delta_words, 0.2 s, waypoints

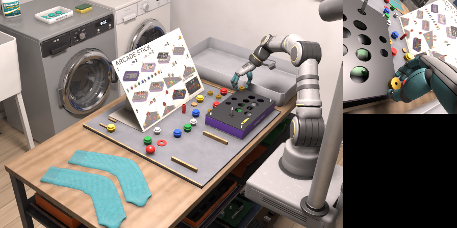R 311 946 1632, 0 100 0, -98 0 -18, 30, tips 13 18 105, 18 61 106, 3 61 105. Base. Camera 1023, 0 55 83, 100 -1 0

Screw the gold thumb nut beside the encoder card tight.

R down 1 tipnear 1 ccw 7 close 13t500503500i500488500m500491500 B501500500
